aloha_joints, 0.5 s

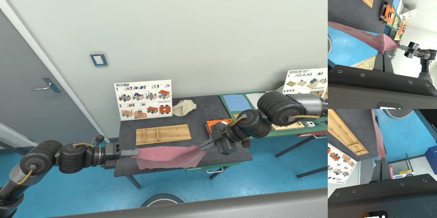R joints 86 62 -105 142 -45 -9 74, 330 -191 1119, 2 57 -82, -100 3 0, 2. L joints 11 43 -25 139 -60 -11 147, 329 94 1114, 16 -87 -46, 8 -45 89, 2. Torso joints 938. Base. Head -5 50. Camera 127 -7 1629, 64 -6 -77, -9 -100 0
[0.186, 0.743, -0.432, 2.424, -1.053, -0.198, 2.572, 0.02, 1.493, 1.074, -1.835, 2.484, -0.783, -0.151, 1.286, 0.02, 0.938, 0.000, 0.000, 0.000, -0.087, 0.872]

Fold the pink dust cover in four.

[0.183, 0.733, -0.444, 2.396, -1.059, -0.209, 2.543, 0.00, 1.493, 1.066, -1.831, 2.464, -0.783, -0.138, 1.280, 0.00, 0.938, 0.000, 0.000, 0.000, -0.087, 0.872]
